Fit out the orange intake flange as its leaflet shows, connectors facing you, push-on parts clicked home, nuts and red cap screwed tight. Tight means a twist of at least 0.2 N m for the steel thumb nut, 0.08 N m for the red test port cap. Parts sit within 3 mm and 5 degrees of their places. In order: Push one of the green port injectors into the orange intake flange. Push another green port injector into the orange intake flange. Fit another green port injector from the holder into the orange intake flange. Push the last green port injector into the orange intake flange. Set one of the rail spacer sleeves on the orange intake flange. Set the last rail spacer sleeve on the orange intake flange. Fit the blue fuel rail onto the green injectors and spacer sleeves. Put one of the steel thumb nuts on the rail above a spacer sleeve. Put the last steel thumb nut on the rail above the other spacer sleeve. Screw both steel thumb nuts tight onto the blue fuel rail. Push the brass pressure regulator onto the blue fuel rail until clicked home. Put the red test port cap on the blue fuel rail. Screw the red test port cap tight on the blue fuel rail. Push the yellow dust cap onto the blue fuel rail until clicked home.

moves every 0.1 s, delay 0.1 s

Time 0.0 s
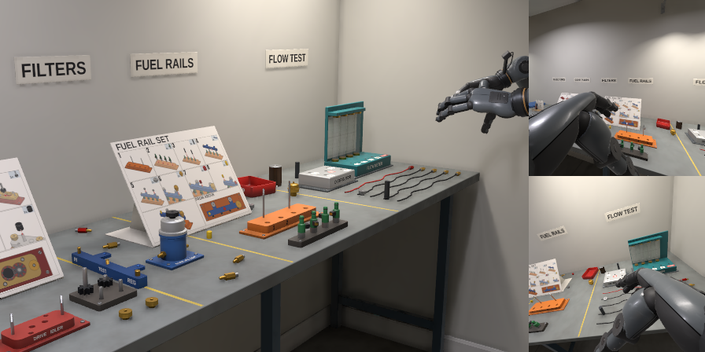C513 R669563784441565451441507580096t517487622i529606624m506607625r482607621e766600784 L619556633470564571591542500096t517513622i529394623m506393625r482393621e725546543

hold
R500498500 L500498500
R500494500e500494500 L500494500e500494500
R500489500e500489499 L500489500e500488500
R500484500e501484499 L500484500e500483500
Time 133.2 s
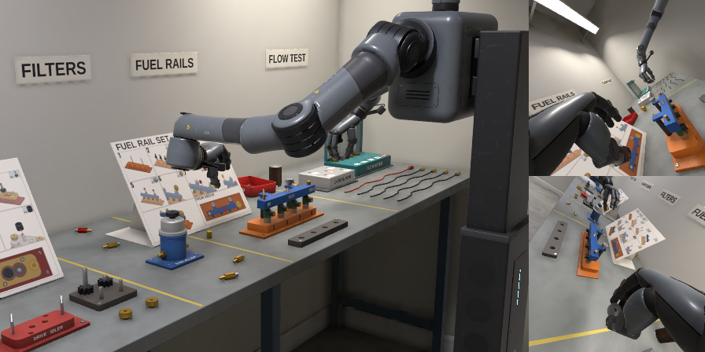C513 R564604766502600499406501466019t517527623i525563625m506562624r487542557e659510759 L471597670519579559475562425046t517485624i526422625m506422624r487460567e516552568

R466499461500491501500e476515506
R466499461500491501500e472513506
R467500461500492500500e472516504
R467500461500492500500e469519502
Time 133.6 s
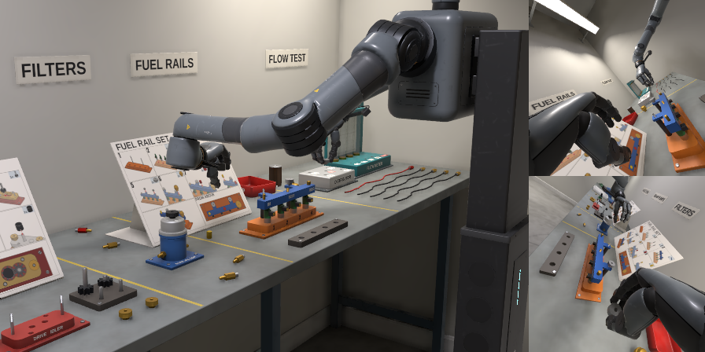C513 R549604750502600499411501454019t517527623i525563625m506562624r487542557e648516762 L471597670519579559475562425046t517485624i526422625m506422624r487460567e516552568

R467499462500491500500e467516501
R467500462500491501500e464517499
R467500461500492501500e464515497 L500499500
R467499461500492500500
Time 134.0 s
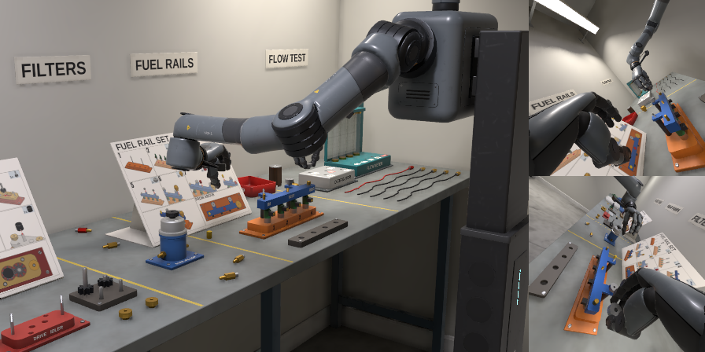C513 R534604733502600499418501443019t517527623i525563625m506562624r487542557e634524762 L471597670519579559475562425046t517485624i526422625m506422624r487460567e516552568

R467499462500491500500
R467500462500491501500
R467500461500492501500
R468499461500492500500
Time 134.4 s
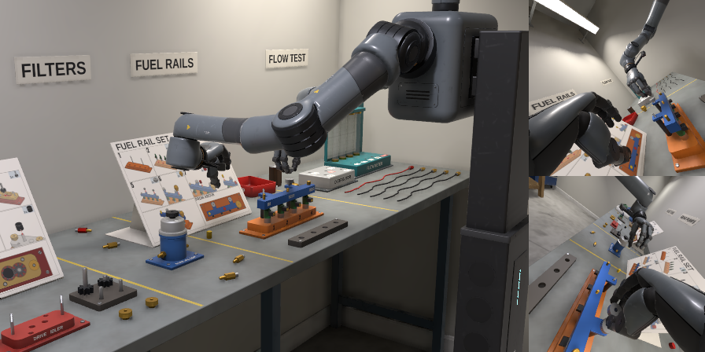C513 R519604717502600499426501433019t517527623i525563625m506562624r487542557e616530759 L471597670519579559475562425046t517485624i526422625m506422624r487460567e516552568

R469500464500491500500
R472502467500492501500e463503480
R480506477500493501500e473503483
R489510487500495501500
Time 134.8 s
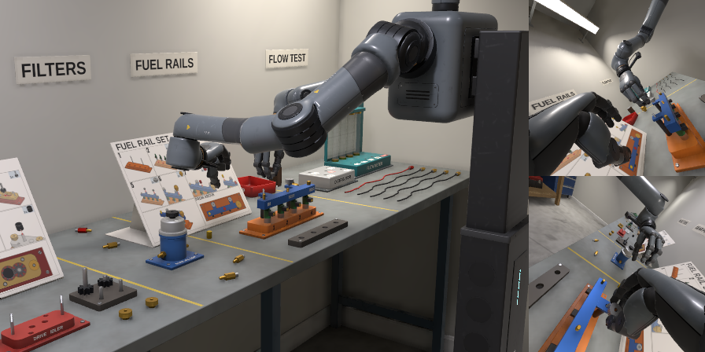C513 R505605701502600499435501424019t517527623i525563625m506562624r487542557e598533751 L471597670519579559475562425046t517485624i526422625m506422624r487460567e516552568

R496509494500497501500
R499504498
hold
R500500500500500500500
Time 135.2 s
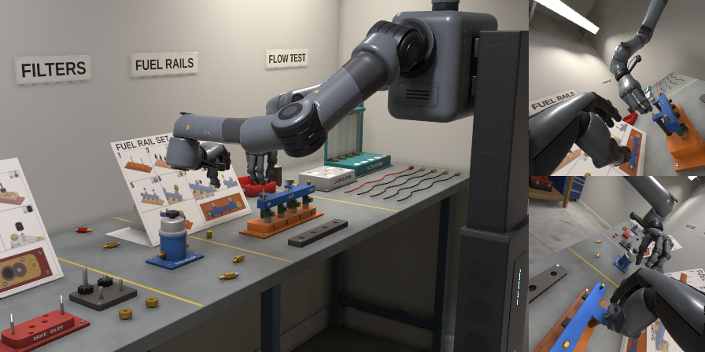C513 R501608697501600499440500420019t517527623i525563625m506562624r487542557e594535747 L471597670519579559475562425046t517485624i526422625m506422624r487460567e516552568

hold
hold
R501503501
R501507501
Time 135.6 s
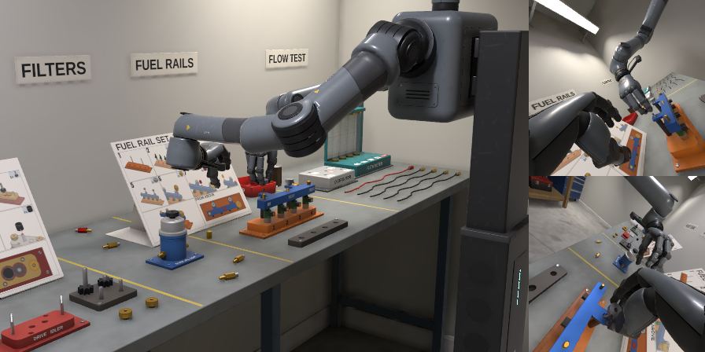C513 R501608697501600499440500420019t517527623i525563625m506562624r487542557e594535747 L471597670519579559475562425046t517485624i526422625m506422624r487460567e516552568

R501508500
R500507500
R500507500
R500507500500503499500
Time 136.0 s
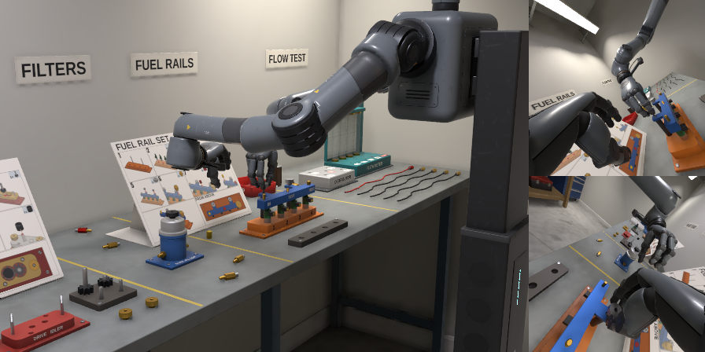C513 R502612697501600499440500420019t517527623i525563625m506562624r487542557e594537747 L471597670519579559475562425046t517485624i526422625m506422624r487460567e516552568

R501506501500517499500e510511502
R501503501501532500500e521520503
R502501500501540500500
R501501500500544501500
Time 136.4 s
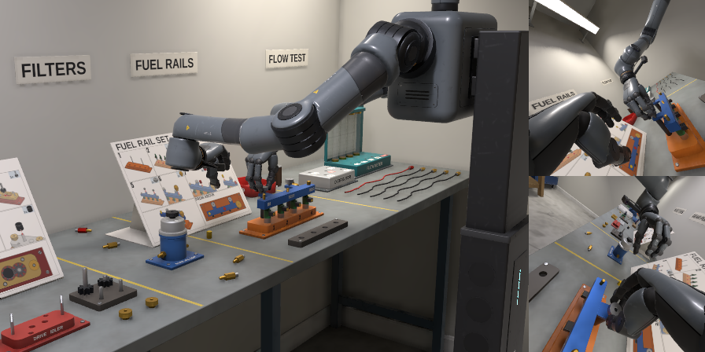C513 R501614697503600500422502438018t517528623i525563625m506562625r487542557e598542747 L471597670519579559475562425046t517485624i526422625m506422624r487460567e516552568

R501501500500543501500
R501500500500528501500
R501500500500511501500
Rt502508498i500494498m500494498r500501499
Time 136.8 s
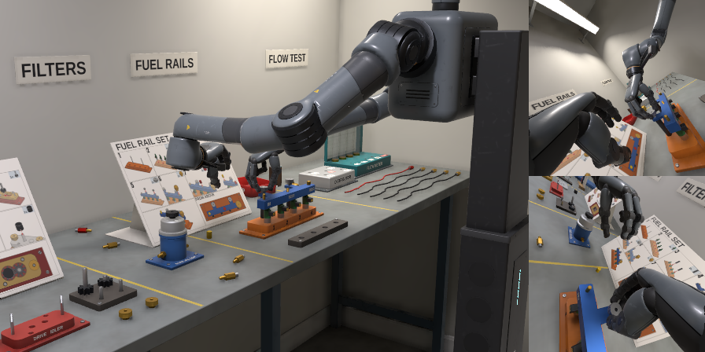C513 R501614697502600499401502488019t516528623i525564625m506563625r487542557e604554742 L471597670519579559475562425046t517485624i526422625m506422624r487460567e516552568

hold
Rt502506499i500496499m500496499
R501499500t500502500i500498500m500499500r500499500
Rt499500500i500501500m500501500r500499501
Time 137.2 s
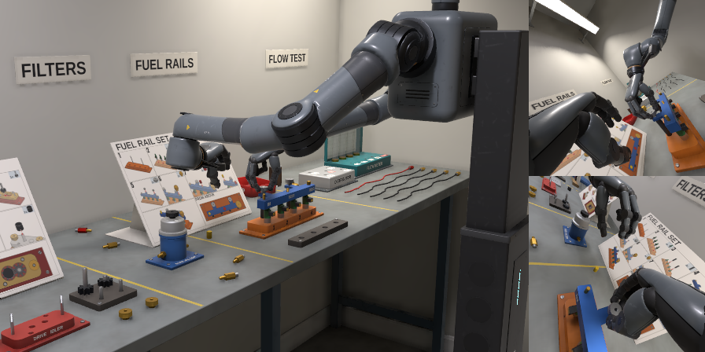C513 R501614697501600499400501491019t517528623i525564625m506563625r486543556e605555742 L471597670519579559475562425046t517485624i526422625m506422624r487460567e516552568

R501499500t499499500i500501500m500501500
Rt500498500i500502500m500502500
Rt500497500i500502500m500502500
R500499500t500494500i501506500m500507499r500500501
Rt500497500r500499505
Rr500499505
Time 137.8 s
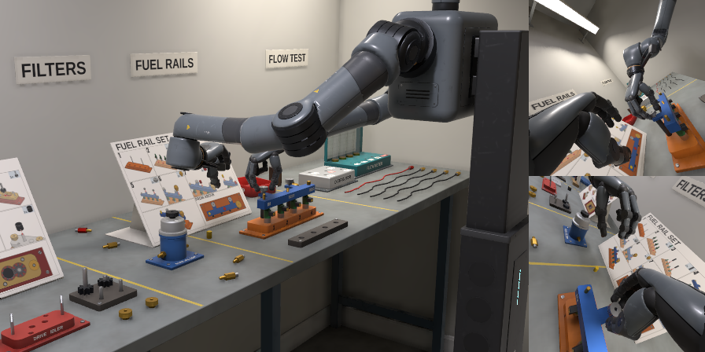C513 R501613697502600499400502491027t516524623i525568625m506567625r487542557e605555742 L471597670519579559475562425046t517485624i526422625m506422624r487460567e516552568

R500498501500499500500t501499500r500499506 L501500501499499500500t500496500i500503500m500503500
R502490503500497500500m500501500r500499505 L506501506496497501500t500495500i500505500m500505500
R505483506500494500500 L512502512493495502500t500495500
R511486514500490500500t500499500r500500502 L518502518489493502500t500496500i500502500m500502500
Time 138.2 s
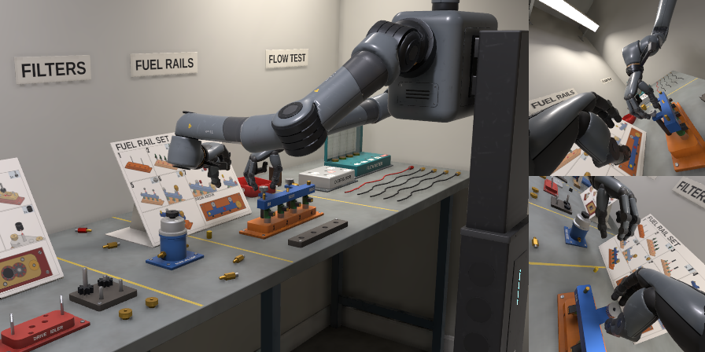C513 R502612698502600500401502489033t517522623i526572625m506572624r487540564e605553743 L472598671517580557476559423041t517482624i526425625m506425624r487460567e516551567

R517492522500487500500r500500501 L522503522487491502500t501487497i500506499m500505498r500500497
R519496526500485500500 L524503525486490503500t500497500i500502500m500502500r500500499
R519499527500484500500 L524503526485490503500t500502500i500500501m500500501r500500501
R518500526500485499500 L522503524486491502500i500498500m500498501r500500502
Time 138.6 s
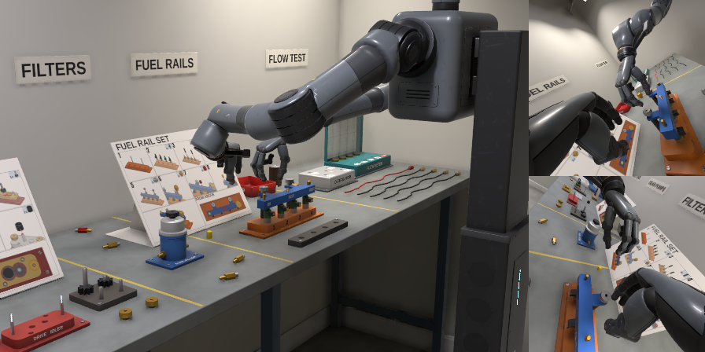C513 R508607706501600500405501470034t517521623i526572625m506572624r487540566e611546751 L480600679508590542484543411027t517473622i526430624m506430623r487460565e513543564

R517500524499486499500 L520503521488492501500i500499500
R517500523499487499500 L521503522488491500500
R517500523500487500500 L522503524486490500500
R514499519500488500500 L522503525486489500500
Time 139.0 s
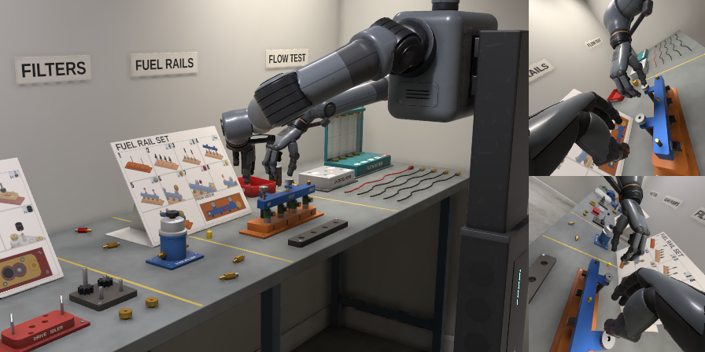C513 R516608717502600499413501450034t517521623i526572625m506572624r487540566e618537757 L490602688501597523496523403034t517479623i526428625m506428624r487460567e507539569

R510500514500492499500 L520503525486490500500
R505500508500495499500 L515506519489492500500
R502501504 L508509510493495499500
R501500501 L504509504496497499500
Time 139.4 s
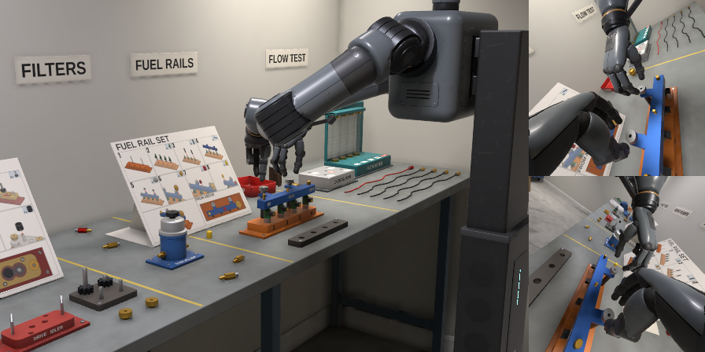C513 R521607723502600499421501439034t517521623i526572625m506572624r487540566e621533759 L499603697499600503510503401035t517479623i526428625m506428624r487460567e507550582

L502505501
L501502500499499500500
hold
hold
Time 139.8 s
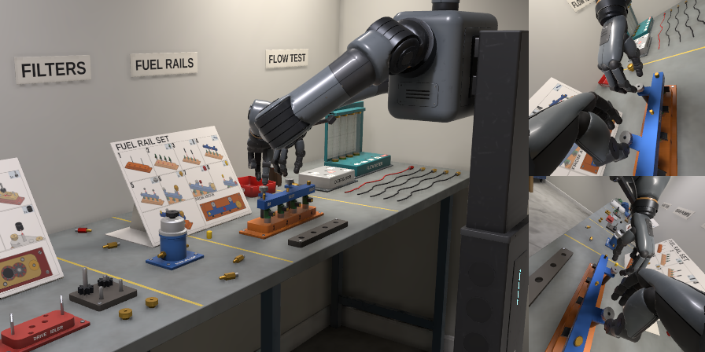C513 R521607723502600499421501439034t517521623i526572625m506572624r487540566e621533759 L500606698500600499513499401035t517479623i526428625m506428624r487460567e508552585

hold
R500507500 L500506499
R500513499t500503500i500496500m500498500 L501512499500501500500t500497500i500503500m500503500
R500514499t500505500i499494499m500495500 L501514499t500495500i500505500m500505500
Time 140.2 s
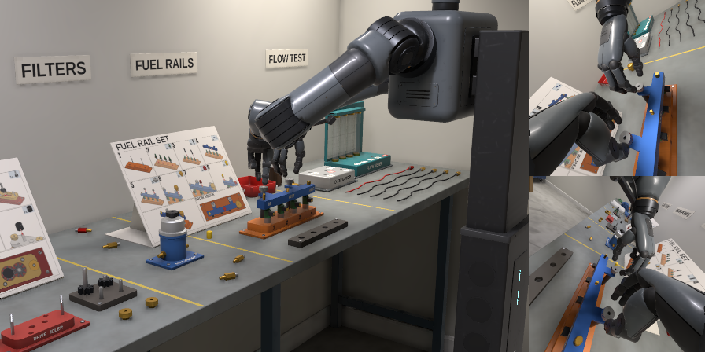C513 R521609723502600499421501439034t517521623i526572625m506572624r487540566e621533759 L500607698500600499513499401035t517479623i526428625m506428624r487460567e508552585

R500512500i499494499 L500511500
R500508500t500504500i499494500m500495500 L500507500t500496500i500505500m500505500
Rt500504500m500495500 Lt500497500i500505500m500505500
Ri500496500m500495500 Lt500497500i500505500m500505500
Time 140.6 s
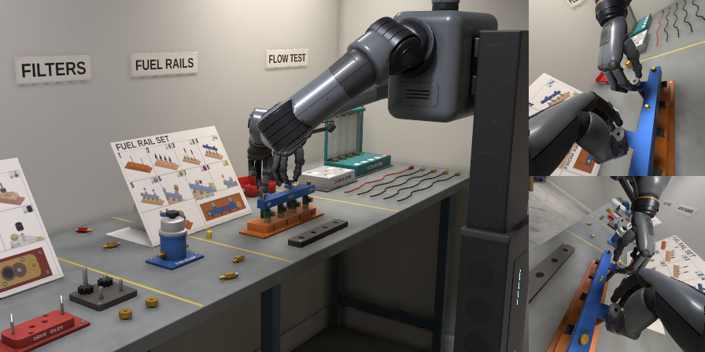C513 R521614723502600499421501439023t517526623i525565625m506567624r487540566e620536758 L500612698500600499512499401024t517474623i525434625m506434624r487460567e509554586

Rt500498500i500500499m500495500 Lt500497500i500505500m500505500
Rt500501500i500498500m500499500 Lt500499500i500501500m500501500
Rt500506499i500496499m500499499 Lt500496499i500503499m500502499r500500499
Rt501510498i500495499m500498498r500500497 Lt501492498i500504498m500503498r500500497
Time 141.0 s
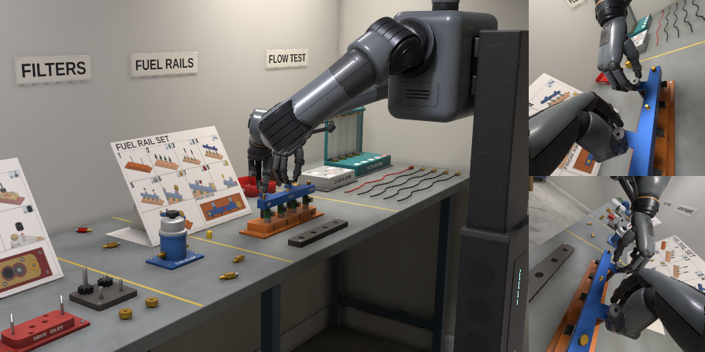C513 R521614723502600499421501439021t517526624i525564625m506564625r487540566e620536758 L500612698500600499512499401020t517473624i525436625m506436625r487460567e509554586

Lt501490497i500505498m500504498
R500500501501502501500i500495499m500497499r500500497 L500500500500503500500t501490498i499506499m500506498r500500497
R500500501501514500500m500496499r500500497 L500500500500519500500r500500497
R500499500500528500500i499494498r500500497 L500500500500536500500r500500497
R500500500499534501500t501508498r500500497 L499501499500543500500i499507498r500500497
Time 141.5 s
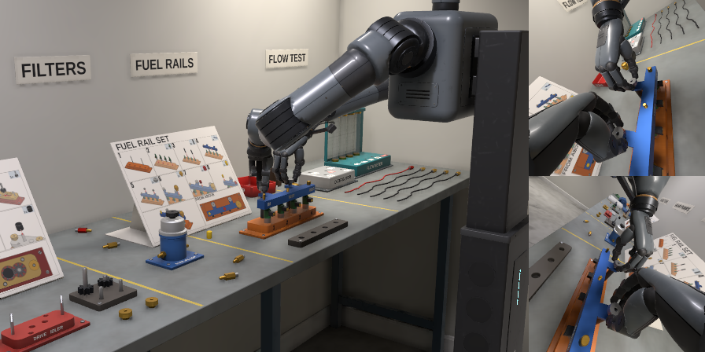C513 R521614723502600500416502446019t517528623i525564625m506563624r487540563e621537758 L500612698500600499500499400018t517471623i525436625m506437624r487459563e507551586

R500500500500535501500t501509498i499493498r500500497 L499500499500545500500
R499500500500536500500t502510498m500496499 L499500499500547500500m500505498r500500497
R499500499500538500500r500501498 L499500500500548499500
R499499499500539500500r500501498e500531479 L499500500500550499500
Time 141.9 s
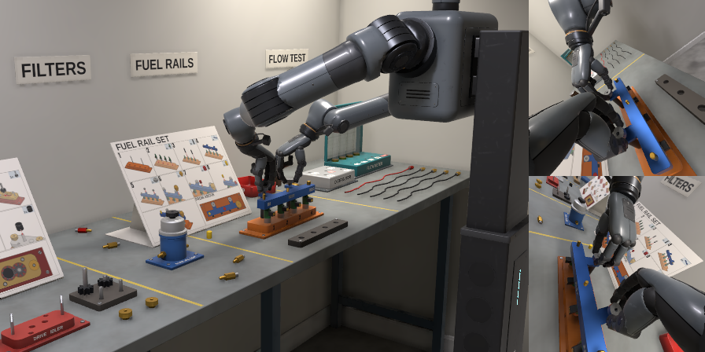C513 R521614723502600499400502496018t516528623i525563625m506563624r487540559e628549753 L500612698499600499438499422018t518471623i525436625m506437625r487459560e500541597

R499499500500539501500 L499500500500550500500t500491497r500499498
R499500500501538501500 L499500501499550500500
R499500500501538500500t502511497r500501499e481522476 L499500501499550500500
R499500500500539500500 L499500501499550500500r500498499
